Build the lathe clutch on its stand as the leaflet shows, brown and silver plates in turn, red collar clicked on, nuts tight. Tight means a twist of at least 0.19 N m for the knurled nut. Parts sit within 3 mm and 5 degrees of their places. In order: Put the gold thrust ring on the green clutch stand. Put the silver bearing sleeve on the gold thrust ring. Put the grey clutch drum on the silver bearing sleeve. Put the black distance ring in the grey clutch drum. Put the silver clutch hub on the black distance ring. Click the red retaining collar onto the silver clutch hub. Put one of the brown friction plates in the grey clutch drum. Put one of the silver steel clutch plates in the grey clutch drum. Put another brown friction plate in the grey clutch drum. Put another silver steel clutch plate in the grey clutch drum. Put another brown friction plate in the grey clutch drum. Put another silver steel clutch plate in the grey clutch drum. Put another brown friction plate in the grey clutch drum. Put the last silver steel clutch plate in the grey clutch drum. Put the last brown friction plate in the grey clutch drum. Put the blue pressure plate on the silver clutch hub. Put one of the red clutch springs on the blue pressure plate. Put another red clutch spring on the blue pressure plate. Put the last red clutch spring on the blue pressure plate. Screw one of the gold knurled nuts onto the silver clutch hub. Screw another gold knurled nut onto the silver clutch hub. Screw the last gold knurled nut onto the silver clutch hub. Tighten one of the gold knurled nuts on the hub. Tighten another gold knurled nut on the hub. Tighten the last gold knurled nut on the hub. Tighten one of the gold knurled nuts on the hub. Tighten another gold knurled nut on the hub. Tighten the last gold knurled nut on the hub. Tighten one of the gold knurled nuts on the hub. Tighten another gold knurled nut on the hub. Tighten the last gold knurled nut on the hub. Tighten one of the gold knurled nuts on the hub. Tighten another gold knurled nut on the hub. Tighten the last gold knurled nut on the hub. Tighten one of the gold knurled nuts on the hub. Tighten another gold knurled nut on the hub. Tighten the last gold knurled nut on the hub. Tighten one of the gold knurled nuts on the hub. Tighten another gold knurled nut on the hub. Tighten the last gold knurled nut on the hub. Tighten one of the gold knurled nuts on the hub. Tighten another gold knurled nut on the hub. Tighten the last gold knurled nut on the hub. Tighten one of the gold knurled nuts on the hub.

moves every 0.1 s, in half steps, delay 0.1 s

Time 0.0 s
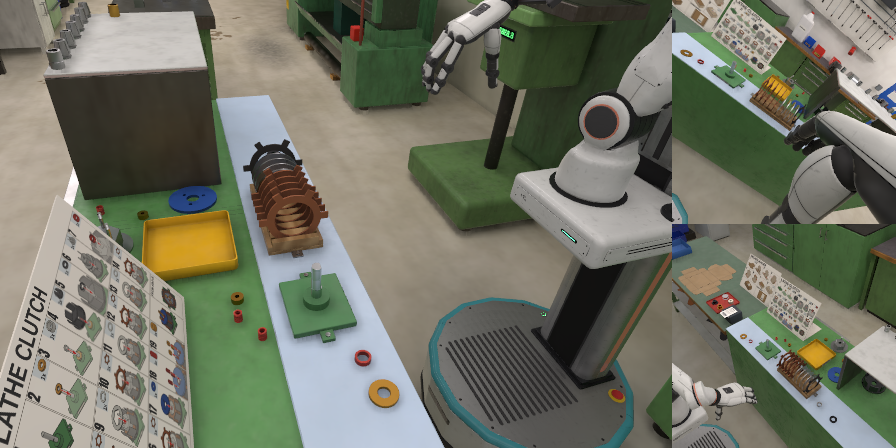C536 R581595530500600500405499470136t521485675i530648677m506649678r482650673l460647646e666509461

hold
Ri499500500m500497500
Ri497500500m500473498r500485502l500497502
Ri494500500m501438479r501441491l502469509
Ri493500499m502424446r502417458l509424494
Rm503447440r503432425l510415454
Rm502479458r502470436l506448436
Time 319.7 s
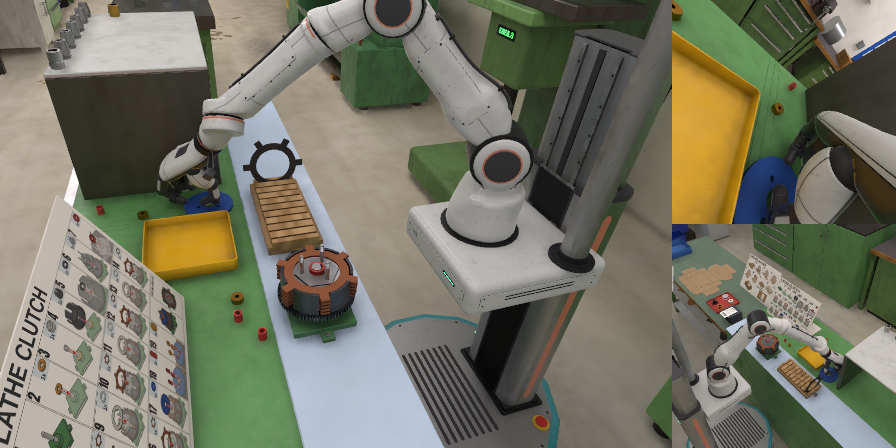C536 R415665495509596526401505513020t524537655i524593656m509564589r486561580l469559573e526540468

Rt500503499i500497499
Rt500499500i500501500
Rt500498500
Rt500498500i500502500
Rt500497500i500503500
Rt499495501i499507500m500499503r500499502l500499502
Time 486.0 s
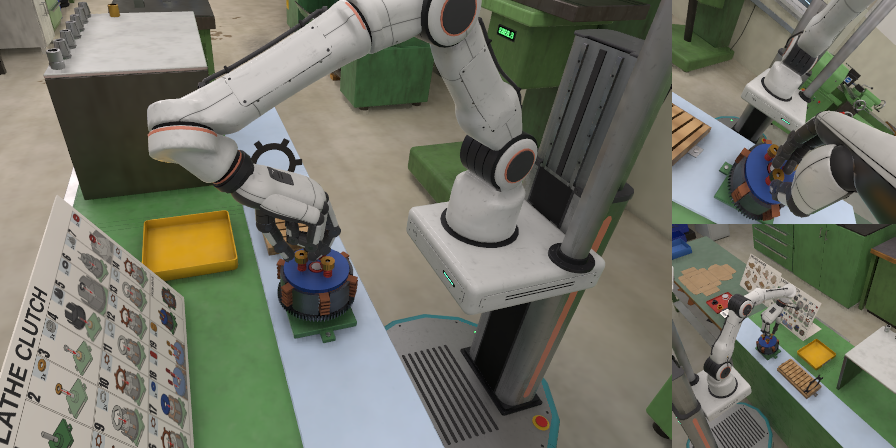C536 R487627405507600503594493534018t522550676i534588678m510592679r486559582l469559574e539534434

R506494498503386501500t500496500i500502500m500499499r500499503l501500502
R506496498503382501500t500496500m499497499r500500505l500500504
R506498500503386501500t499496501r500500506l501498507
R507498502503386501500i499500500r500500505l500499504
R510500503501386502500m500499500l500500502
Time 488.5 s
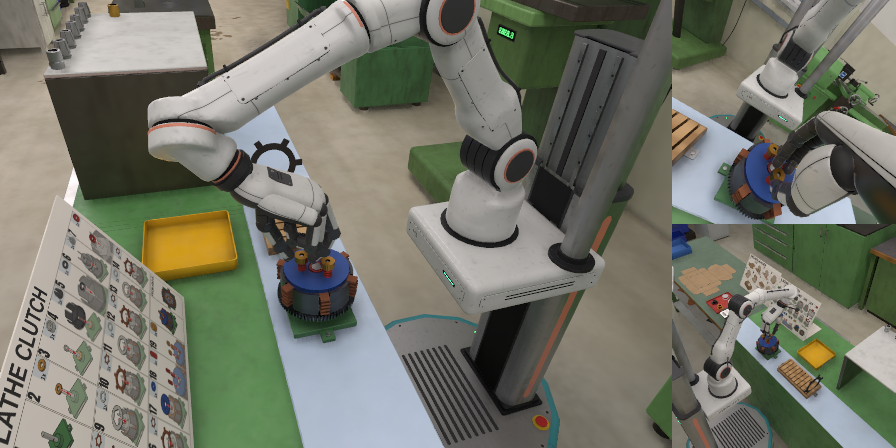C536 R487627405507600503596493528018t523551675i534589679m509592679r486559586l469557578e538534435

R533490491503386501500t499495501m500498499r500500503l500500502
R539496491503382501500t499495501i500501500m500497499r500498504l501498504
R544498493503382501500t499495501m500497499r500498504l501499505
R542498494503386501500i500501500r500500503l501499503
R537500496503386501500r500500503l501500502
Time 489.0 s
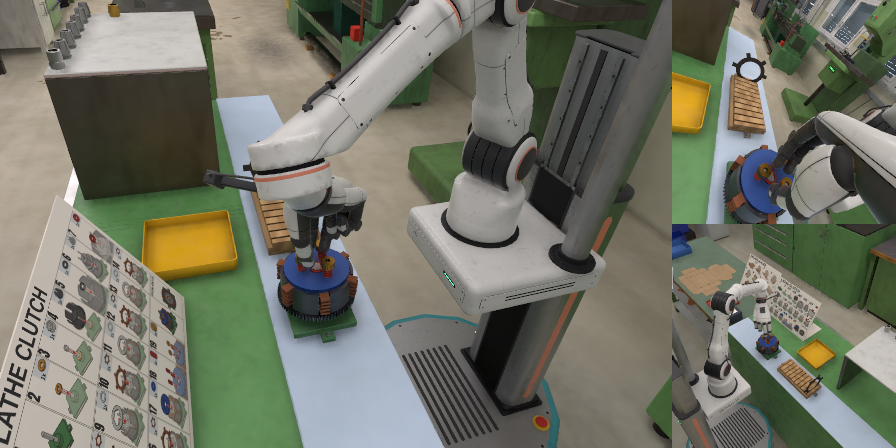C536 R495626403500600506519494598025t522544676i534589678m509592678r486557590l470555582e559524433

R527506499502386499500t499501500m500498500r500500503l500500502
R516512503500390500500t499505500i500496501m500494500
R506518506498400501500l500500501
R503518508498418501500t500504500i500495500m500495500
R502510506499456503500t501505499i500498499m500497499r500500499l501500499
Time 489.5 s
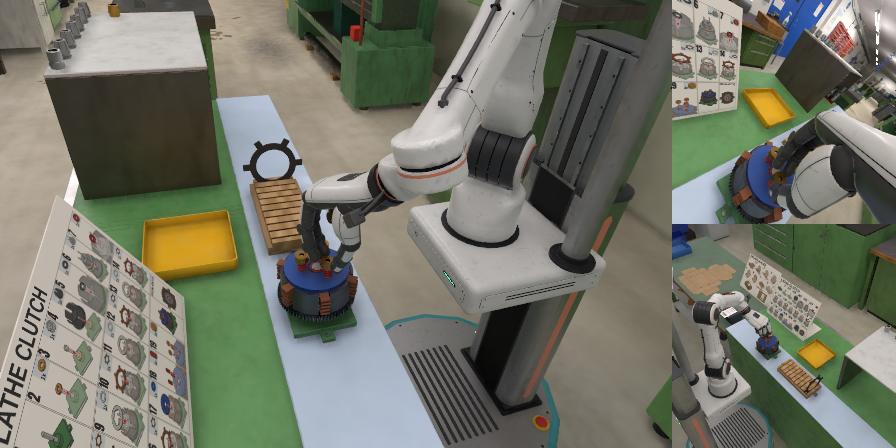C536 R500629402494600504425493566019t521547677i533587679m509587678r486557594l469555585e582517456

Rt501508498i500499499m500497498r500501497l501501497
Rt500511497i499496499m500494498r500500496l501501496
R500500500500500500500t500511497r500500496l501500496
Rt500512497i499495499m499493498r500500496l500500496
Rt500513497m499492497r500500496
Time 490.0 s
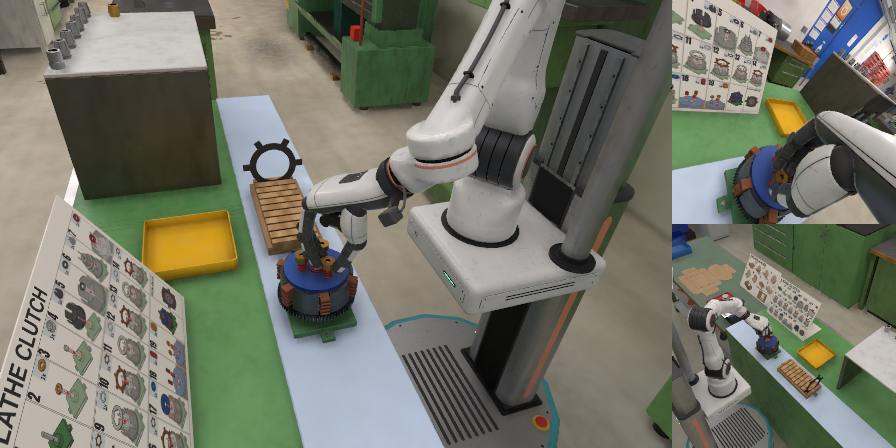C536 R500630402492600502414492550016t522548677i533584678m509586679r486557590l470556581e586517462

R498500501500516500500t499512497r500501496l501501497
R497502497500554500500t499510497i500497499m500494497r499501496l501501497
R497504492500588500500t499507498i500498499m500495498r499501496l501501497
R496502495500606500500t500506498i500500499m500495498r499501497l500501498
R495502498499614498500t502503499m500494498r500502499
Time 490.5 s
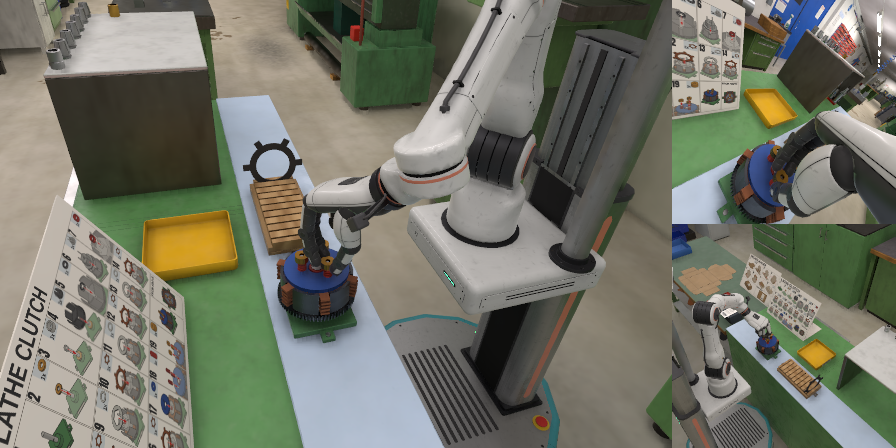C536 R500630402493600504438492578016t519549676i533584678m509588679r486558583l470557576e578517450

R496504501499614496500t503504499m499493497
R494502502499614498500t502507499i499497500m499489496
R494500502499614498500t502512497i499494499m499487495r499501499
R497500503497614499500t501514496i499493498m499485494r499501498l500501499
R498500505497614499500t500511496i499494498m500488495r499502498l500501498
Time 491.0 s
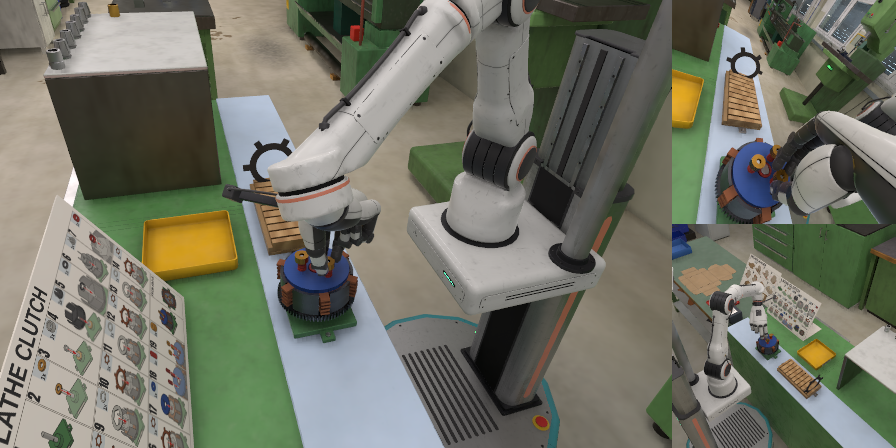C536 R499630402501600508541492591015t522551676i534585678m509589679r486559582l470558575e556527431

R499500504497614497500t500506498i499497499m500492497r500501498
R499498504496614499500t500502499i500499500m500498499r500500501l500499501
R501494504496600499500t499500500i500501500m500501500r500499501
R502486499496516499500t499499500i500501500m500502500
R502480493496430499500t499499500i499502500m500502500
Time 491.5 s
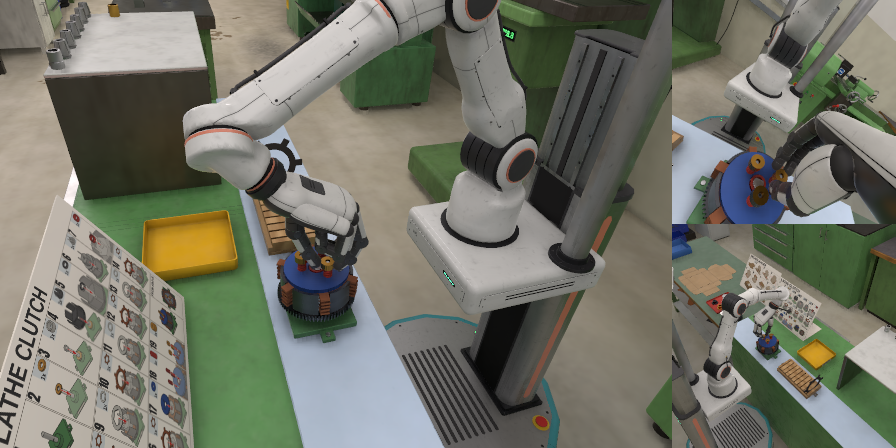C536 R499629403507600503599492510016t523550676i534586678m509589679r486560582l469558574e545529438

R505480490498390501500t499498500i499502500m500502500l501500500
R505488496501384502500t500496500i500504500m500503500r500500501l501500501
R506494500503382501500t500495500i500503500m500501499r500499503l501498505
R506496500504380501500t500496500m500499499r501496505
R504498501504382501500m500498499r501496505l500500505
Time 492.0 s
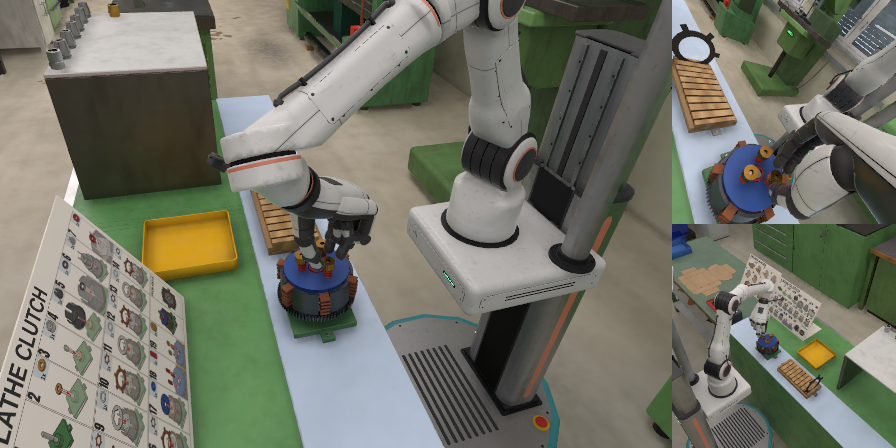C536 R499626401503600505555494583024t522545676i534590678m509593679r486559583l469557576e554527432

R505498502503382501500r500497505l500501504
R508500504501382502500r500500503l501500502
R508504504501388502500t500502500i500497500m500497500r499502505l501499504
R504510505501392502500t500504500i500495500m500495500
R500516506501398502500i500495500m500495500
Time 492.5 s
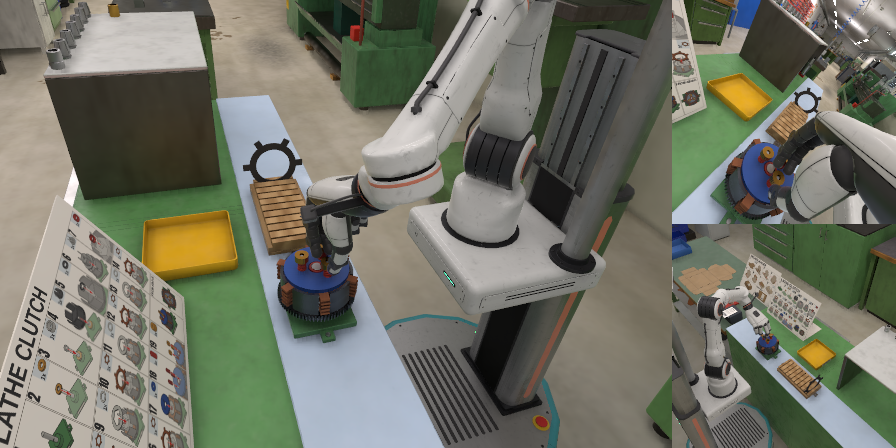C536 R500628402496600505451494587025t522544676i534590678m509590678r486556591l470556583e576518447

R501512504501460502500t499504500i500496500m500501500
R502506499501544502500t500504499i500498499m500497499l500500499
R498502494501594502500t501515495i499493497m499492496r500501496l501500497
R497502497502612499500t503524491i498488495m499485494r500500496l501500496
R498504501501614497500m498485493r500500496l501501496
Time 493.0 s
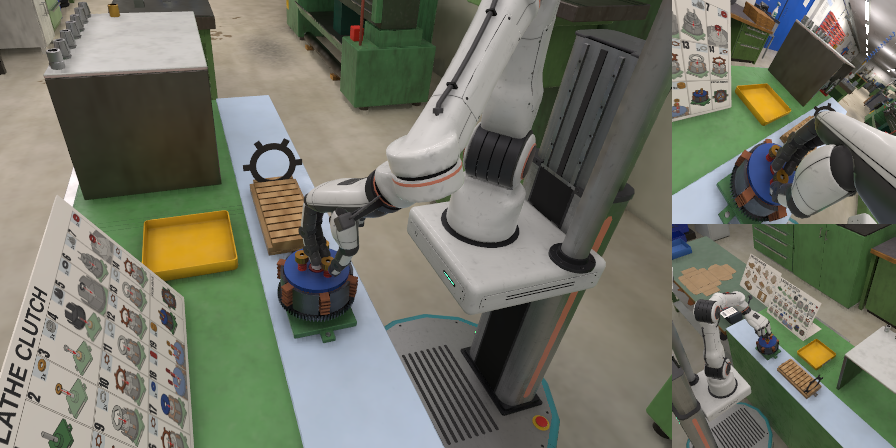C536 R500630401494600505447493584015t521550676i534583677m510590679r486557592l470556584e576518447

R498504501499616498500t502523491i498489496m498482491r500500496l501501496
R497500503499616498500t502523491m499480491r500501496
R499500503499616496500t501525490i497487495r500501496l500501497
R499500503497616497500m499480491r500501496l500501497
R501500502497614499500m499480491r500501496l500501497
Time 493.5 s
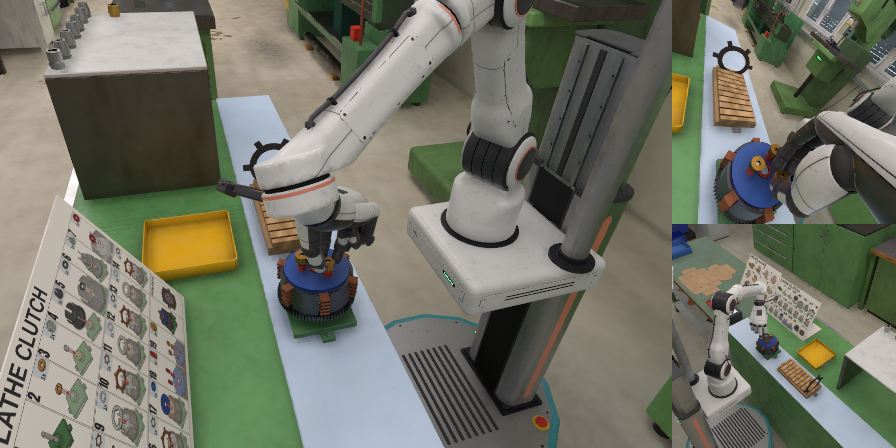C536 R499630402502600508550493586012t524553675i534583677m509589678r486558586l470558578e554527431

R503498501497612499500t500513496i498493498m500490496r500500499l500500499
R503496501495612498500t500499500i500499500m501500500r500500502l500499502
R501490497495560498500i500501500m500501500l500500502
R502478495496468499500t498499500m500502500r500500502l501500502
R503474497498404501500t499499499i499501499m500502499
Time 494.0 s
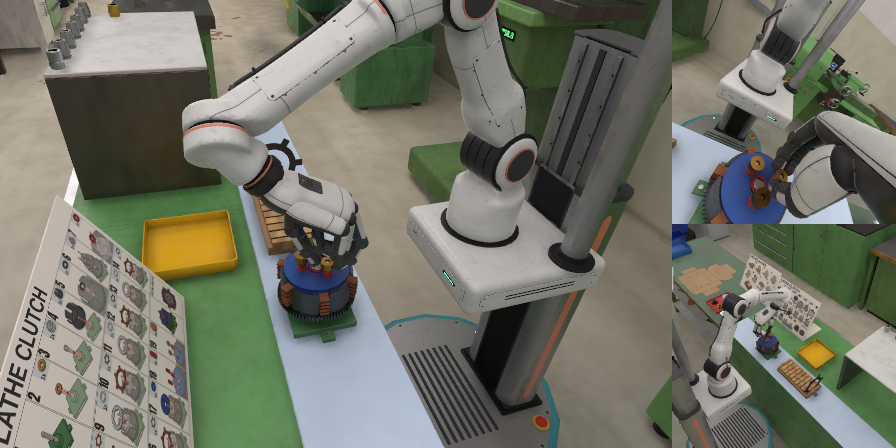C536 R498629403508600502599492510016t525551675i535585678m509590678r486558585l469558577e545529438

R501480508500384500500t499499500m500501500
R499488522502382499500t499496501i500503501r500500503l500499503
R498494530503382501500t498495502i500503501m500499500l501498504
R497498535503384501500t498495501i500503501r500500503l501498504
R495498535503384501500t498496501r500500503l501499504
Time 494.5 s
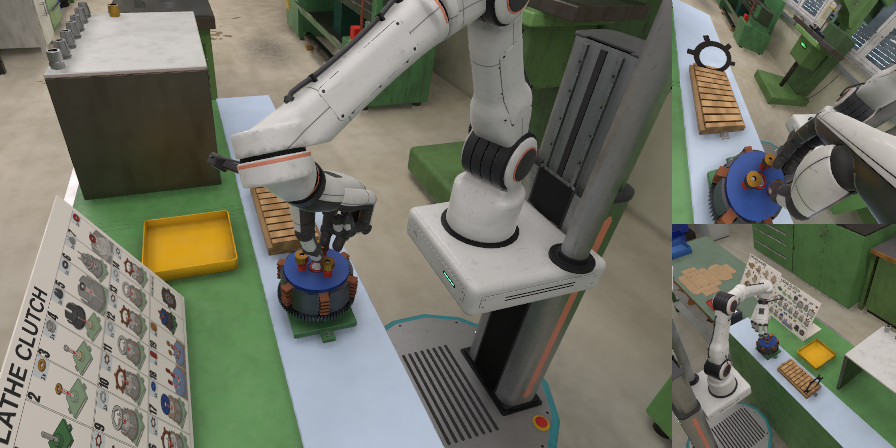C536 R498625406502600506545494589021t523547676i534588678m509591678r486558588l470557580e557525434

R498498532503384501500r500500503l500500503
R502502525503386503500i500501500r499500503l500500502
R503510516503394503500t499505500i500495500m500495500r500499503
R504520511503398501500i500495500
R501522508501408502500i500495500m500495500r500500501
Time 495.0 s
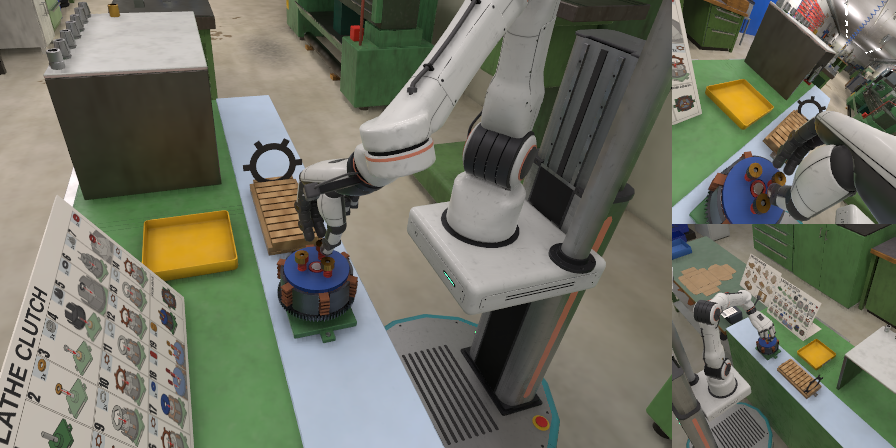C536 R497627413495600505444493582023t522545676i534589678m509590678r486557593l470556585e581517455

R502516506501442502500t500502499i499500499m500499500
R503506501501478502500t500505498i499500499m500498498r500501497l500500498
R500500500t500509498i499497499m500495498r500500496l500500497
Rt500509498r500500496l501500496
R498498501501506502500t500509498i500497500m500493499r500501497l501501497
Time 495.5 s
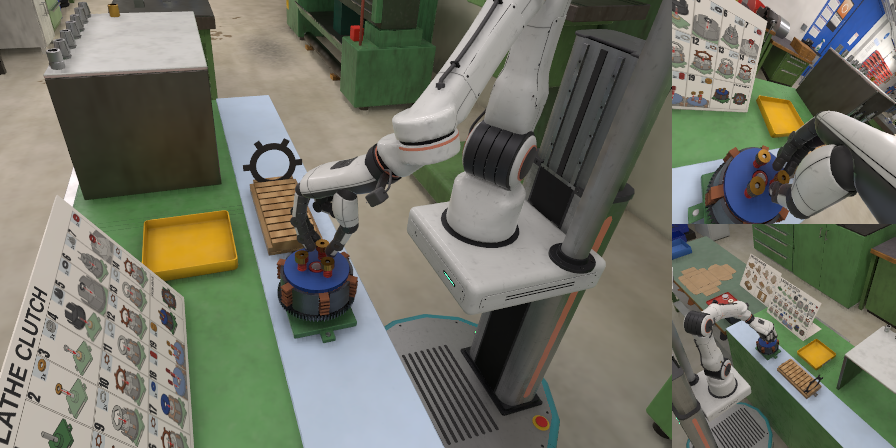C536 R497630414493600503414493550017t522548676i533584677m509588678r486557591l470556583e591517467

R497500499501542502500t500510497i500497499m500493497r500501497
R496502495500580500500t500511497l500501498
R494502494499600498500t500513497i499497499m499492497r499501498
R492500496499612498500t501513496i499497499m499490496r499501497l500500498
R494500500501616497500i499496499m499488495l500500498
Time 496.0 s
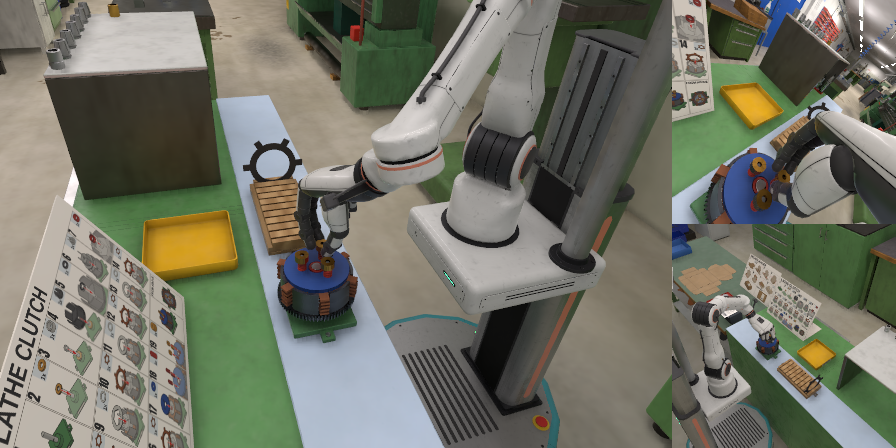C536 R497630413494600505450493586014t521550676i533582677m509589678r486558587l470557579e579517452

R492500503501616497500t502512496i499495499m500487495r500501497l500501497
R495500504499614498500t502512496m500486494r500501497
R495500504499612498500t501513496i499494498m499485494r500501497l501501497
R498498505499614498500m499487495r500501497
R499498504497616499500t500510497i499495498m499489496l500501498
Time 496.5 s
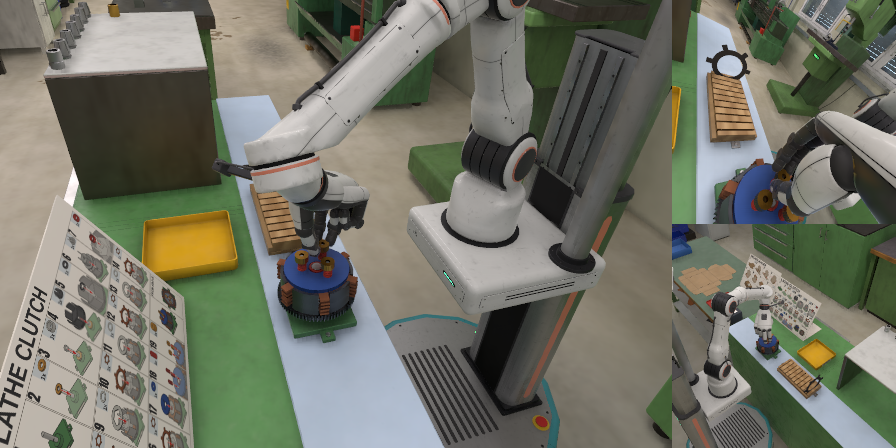C536 R496630414502600508554493584013t522552676i533582677m509590679r486559583l469558575e554526436

R501498504496614499500t500505498i500498499m500495498r500501500l500500501
R503496503496612499500t499500500i499500500m501500500r500499502
R503488497496544499500t499499500i500501500m501501500
R502478489496452499500t499498500i499501500m500502500
R504478486498398501500t499498500i500501500m500502500
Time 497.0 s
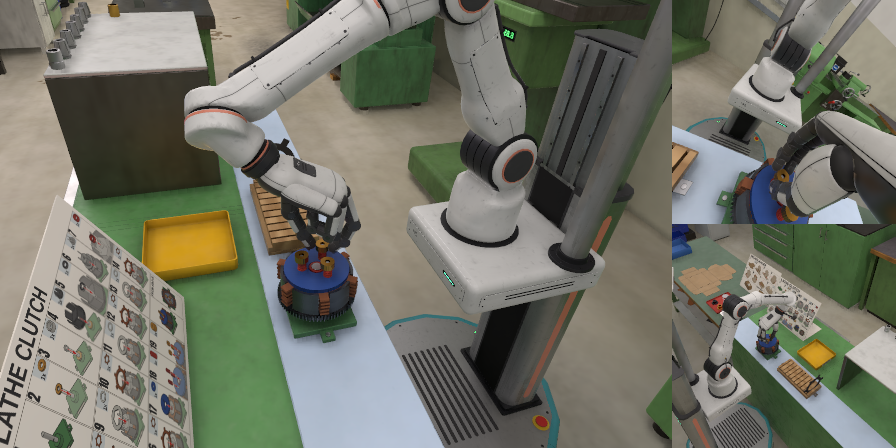C536 R496629415508600503599492511017t523550676i534585678m509591679r486559583l469558575e545528442

R503486490500384500500t500497500i499501500m500503500
R505494496502384499500t500497500i500503500m500500499r500500501l500499502
R506496500503384501500t499496500i500503500m500498499r500498504l500500503
R506498500501382502500i500502500r500497505l500500504
R507498502501384502500t499497501i500502500m500498500r500497505l500500504
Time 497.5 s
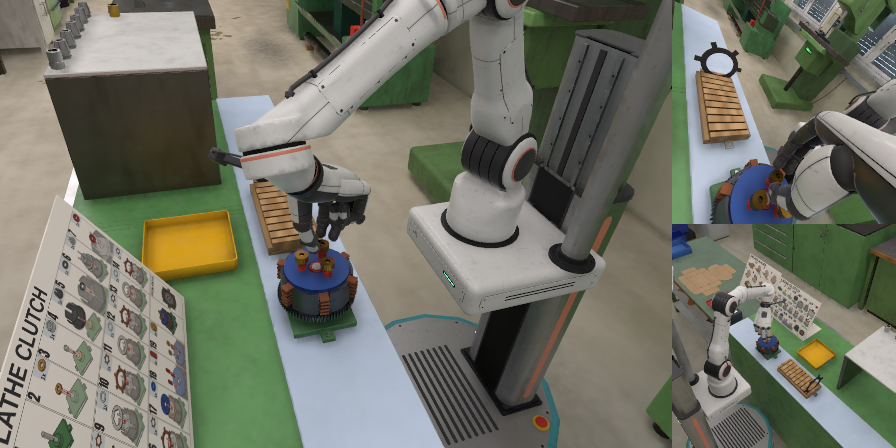C536 R496626413502600506541493591023t522546676i533588678m509592678r486558585l469558577e558524437

R508500504503386501500r500500503l501497505
R506502504503384501500t500500501i501499500m500499500r500501506l501498505
R504508505501390502500t500505500i500496500m500494500
R504516505501400502500t499504500i500495500l501500502
R504516505501434502500t500502500i500499500m500499500
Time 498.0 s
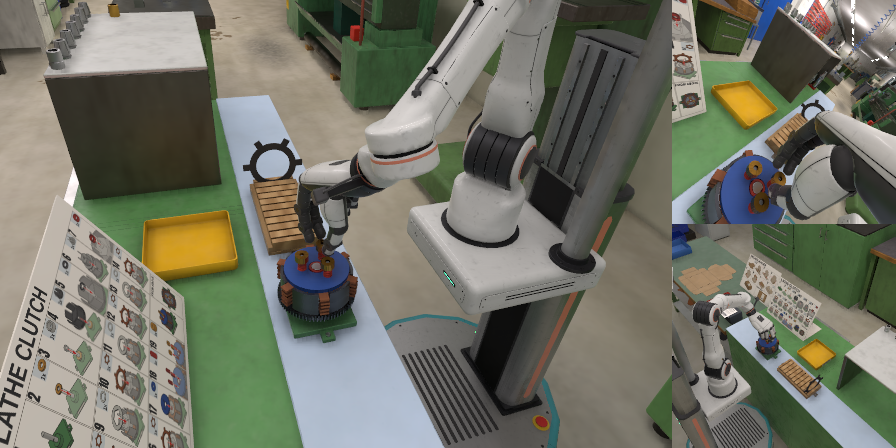C536 R497628413495600505439493579022t522545677i534588678m509589678r486557593l469556584e582517457

R502510499498514501500t500506498i500499499m499497498r500501498l501500498
R501504496498578501500t500507498i500499499r500500496l500500496
R498502494500604500500t500509498i499495499m500494498r500500496
R495500498502608499500t501508498m500492497r500500496l500501497
R493500498501612497500i499494499m500491497l500501497
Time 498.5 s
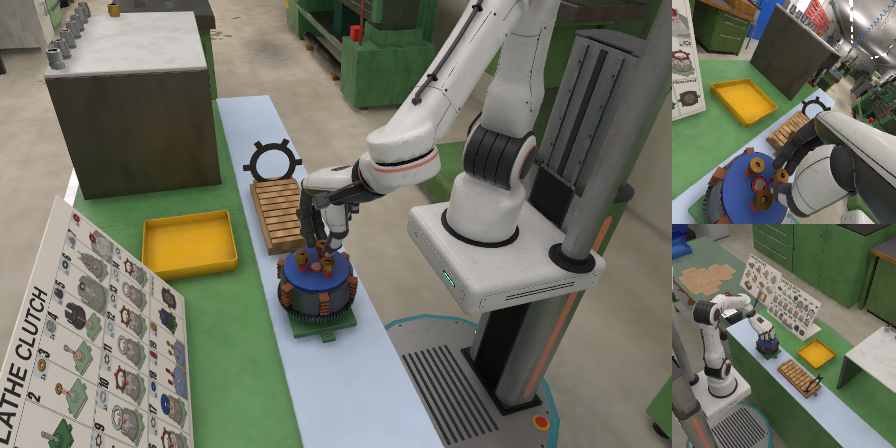C536 R497630413495600505457493590016t521550676i534587678m509589678r486557590l470556581e577518451

R493500498501616497500t502508497i499494498m499490496r499501497
R494500500499612498500t501509497i499493497
R494500502499612498500t501510497m500489496r500501498l501500498
R496498501497612499500i498491497m500489496r500501497
R496498501497616499500t500508498i499494499m500492497r500501498
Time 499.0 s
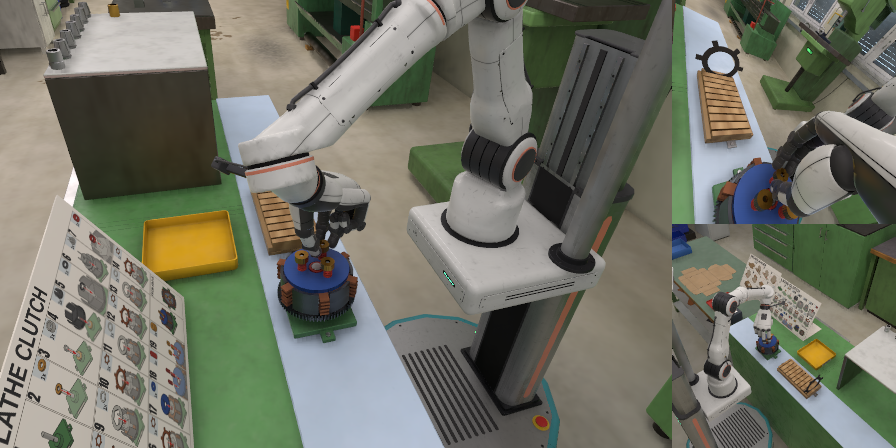C536 R496630414503600507559492580015t522551676i534586677m509588678r486558587l469557578e553526436

R499496503497614499500t500502499i499498499m499497499r500500501l500500501
R501494502496598499500t499499500i500500499m499501500
R502482499496516499500t499499500i500501500m500502500
R501472496496430499500t499498500i499501500m500503500
R495476485498390501500
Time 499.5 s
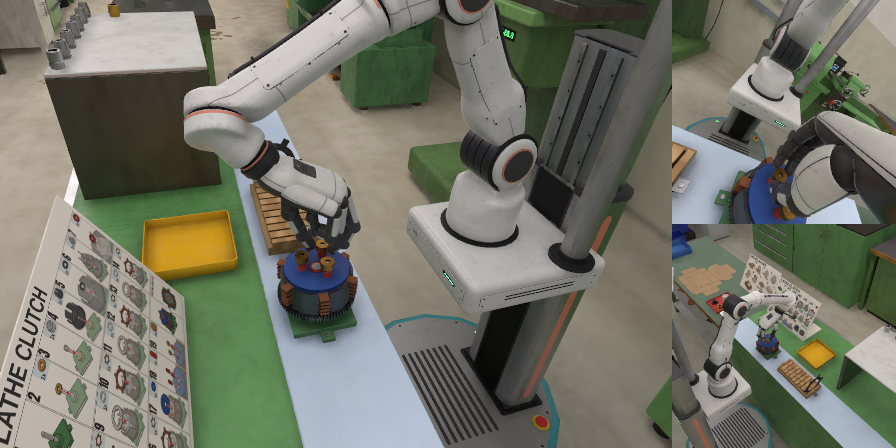C536 R496629414508600503599492515018t523550676i535589678m508589678r486558586l469557578e545528441

R487486481501384502500t499496500r500499502l500499502
R483492476503384501500t499495501m500499500r500500503l501499503
R479498476503384501500r500499504l501498504
R479500476503382501500t499497500i500501500l501500502
R479498477503384501500r500500503l500500503
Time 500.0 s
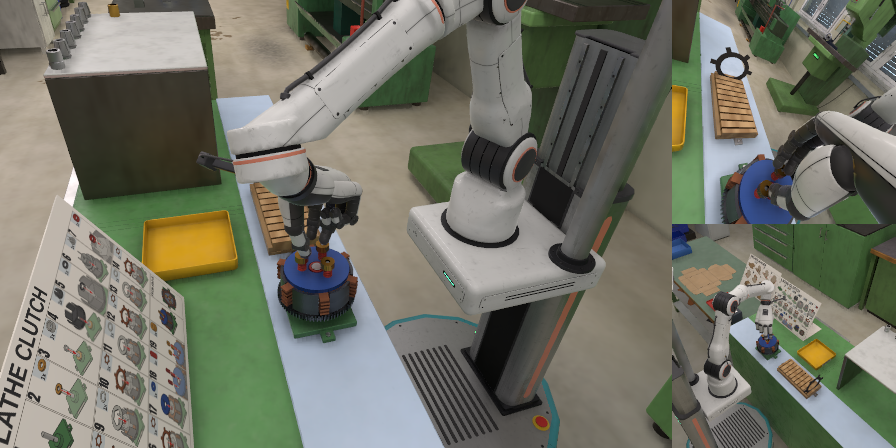C536 R492626409502600506535494594024t522545677i534589678m508590678r486557590l470556581e556525434

R486500484501388502500t500499500r500500503
R493506492501390502500t500501500i500499500m501497499
R498512501499398503500t500504500i500496500m501494499
R500516506499402503500m500495500
R502516506499424503500t500504500i500496500m500501501
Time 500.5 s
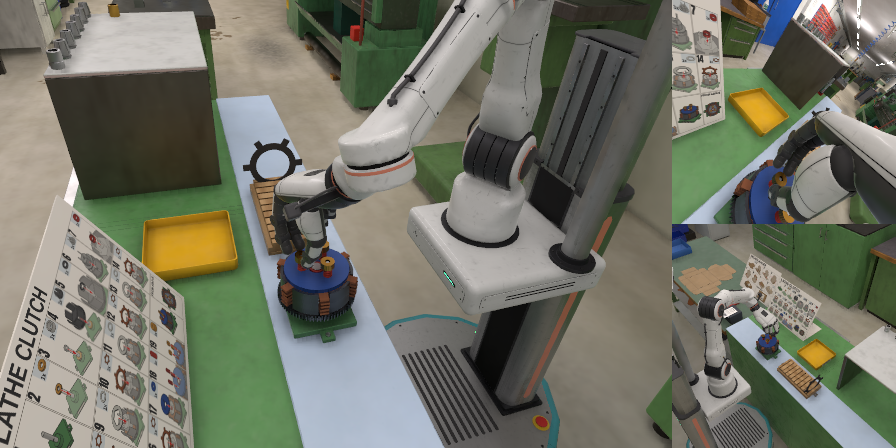C536 R488628405495600505436493577022t521545676i534589678m509587677r486557594l469555584e575518448

R503512501499462503500t500501500i499500500m500502501
R502506499t500505498i499499499m500497498r500501498l501500499
Rt500507498i500497499m500493497r500501497l501501497
Rr500500496
R500498500500518500500t500507499i500497500m500492498r499500496l500501497
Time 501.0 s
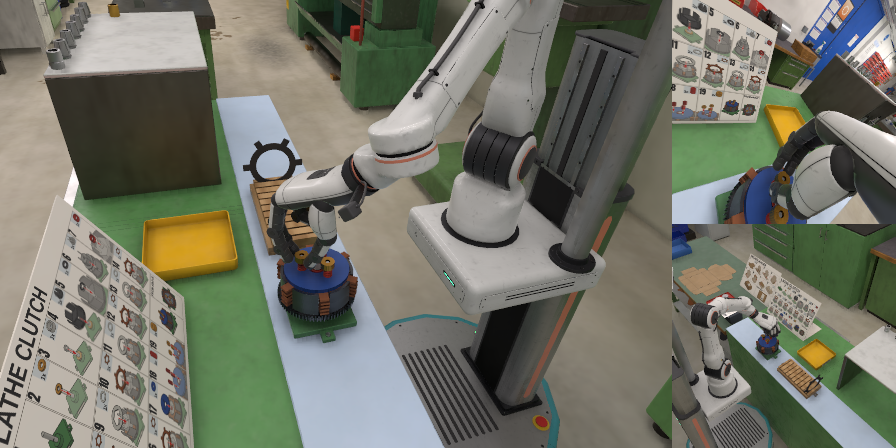C536 R488630405492600503414492550017t522548676i533585677m509588678r486558592l470556583e583517457

R501500497500556500500t500508498l500500498
R501502496500586500500t500509498i499498500m499491497r500501498l500500498
R498502494500604500500t501509498i499497499m499489496r500501498
R497502497501612497500t501509498i499496499m499487495r500501498l501500498
R497502497501612496500t501509497i500496498m499485494r500501498
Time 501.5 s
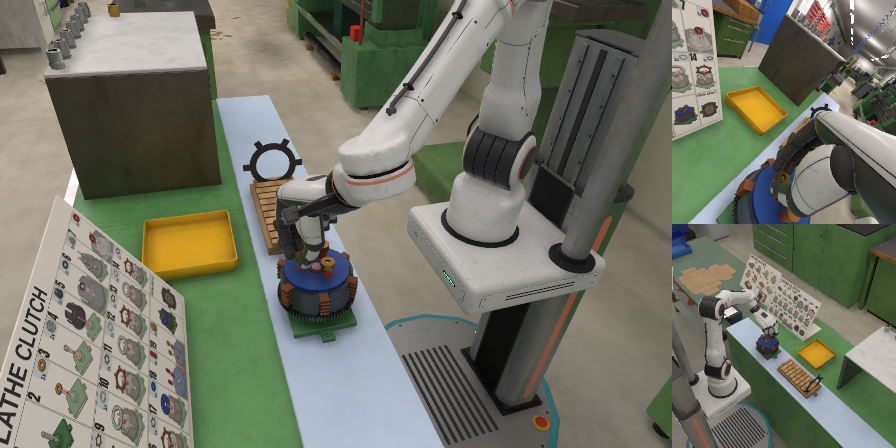C536 R487630405494600506457492590014t522551676i533582677m509590679r486558587l469557579e570520442

R497500497499614498500t500509497i500495498m499486494r500501498l500501498
R497500497499616498500t500510497r500501497l500501498
R497500497497614499500t499510497i498494498m499483493r499501497l500501497
R497498497497616499500t499510497i498493498m499485494r499501497l500501497
R499500498496616499500t499507497i499494498m499488495r500501498
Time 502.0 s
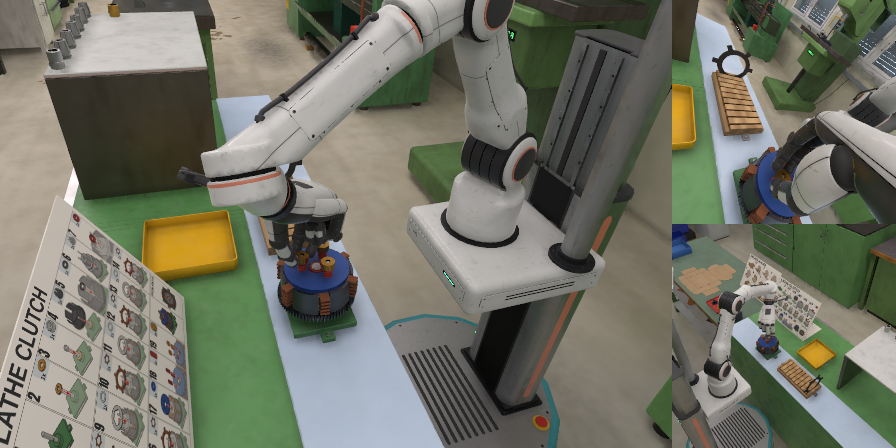C536 R486630406502600508559492580012t523553675i534583677m509591679r486559584l469558576e546532429

R501496496496614499500t499502499i500497499m500496499r500500501l500500501
R501494496496600499500t499499500i500499499m501501500
R500486494494530500500t498499500i499500499m501502500r500499502
R502480493494444500500t499498500i499499499m500503500
R505478490496400501500t499497500i498498499m500502500
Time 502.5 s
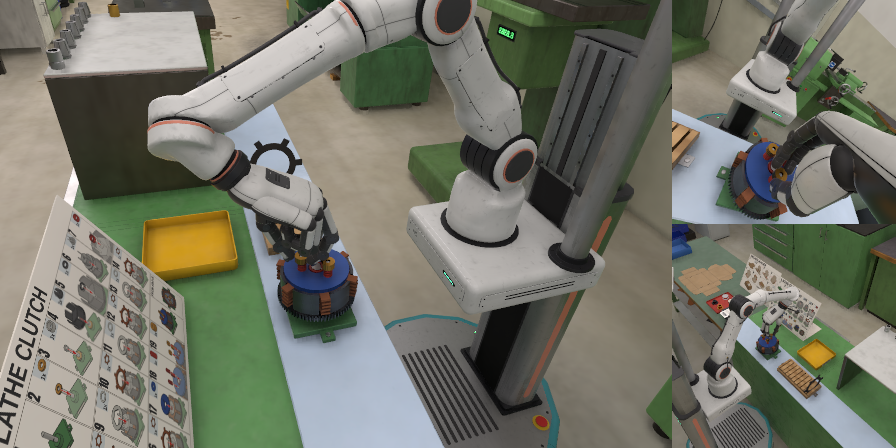C536 R486629406508600503599492512017t524552675i536588678m510592680r486559584l469558576e537534436

R504486494500390500500i499499499
R506492498502386499500t499496500i500502500m500499499r500500503l500500502
R506496498503382501500t499495501i500503501m500497499r500498504l500500503
R506498500503384501500t499495501r500497505l501498506
R509498501503386501500r500498504l502497504
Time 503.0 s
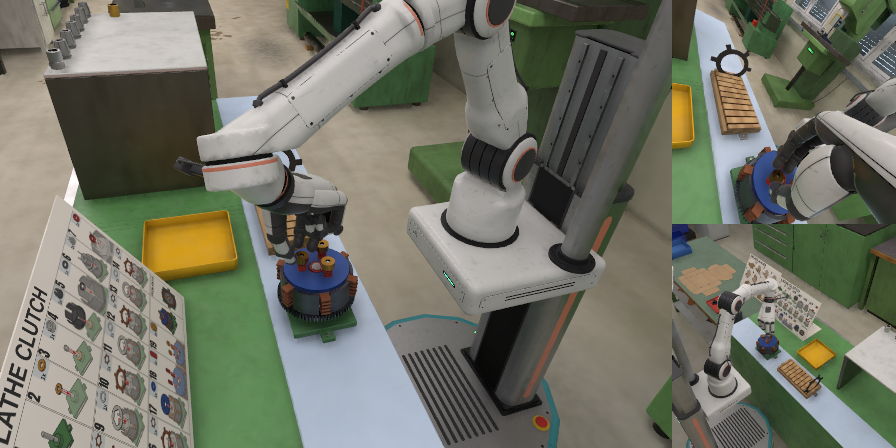C536 R487626404502600506540494591022t522547675i534588677m509593679r486558587l468558578e551529431

R507500502503386501500i500501500r500500503l501498504
R508502504501388502500i500499500m499498499r500501504l501499503
R506508504501394502500t499504500i500495500m499494499
R505514507501402502500
R502516506499426503500m500501500
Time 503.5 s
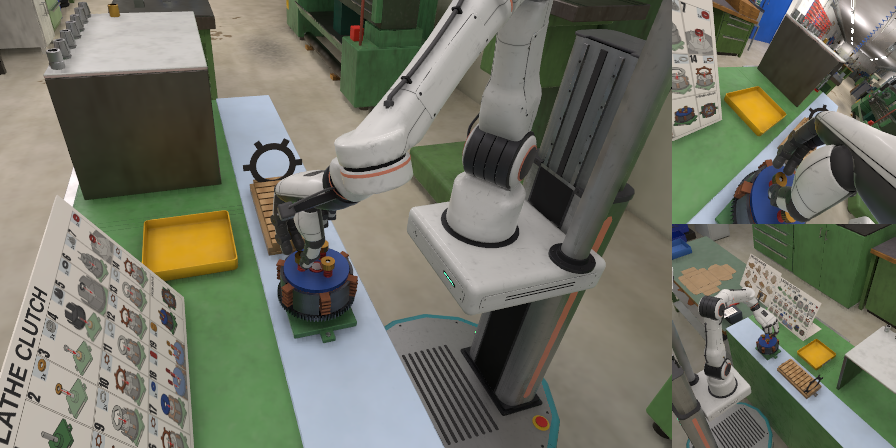C536 R488628405495600505440493579023t522544676i534588678m509589678r486557593l470555584e574518447

R504510501498496501500t500502500m500499500
R503504497498564501500t501505498i499498499m500497499r500501498l500501498
R498502494501598502500t501507498i499496499m500494499r500501496l500501497
R497502497502612499500t501507498i499496499m500493498l500501497
R495502498501614497500t500506499m500491497r500500496l500501497
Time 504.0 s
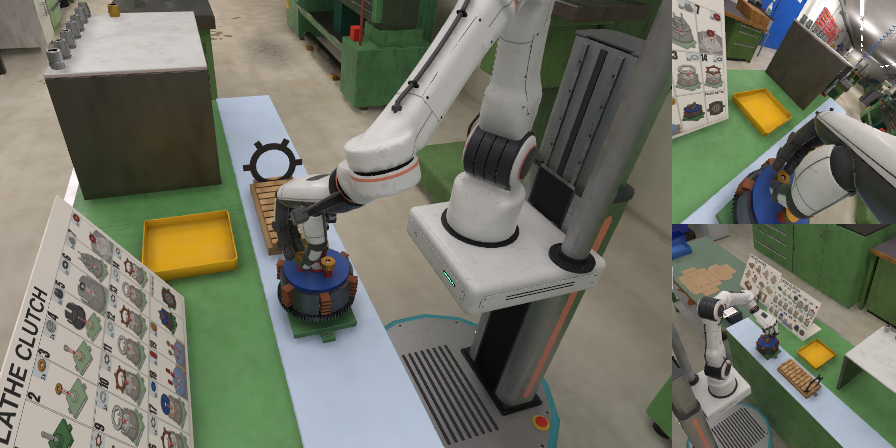C536 R488630405494600505450492587015t522550675i533583677m509590679r486558591l470556583e571519444

R496502499499616498500t500506498i499496498
R496502499499616498500t500506498i499495498m499489496r500501497l501500498
R496500499497614497500t500507498i499494498l501500498
R497500499497616497500i499493498m499488495r500501498
R499500498497616499500i499493498m499489496
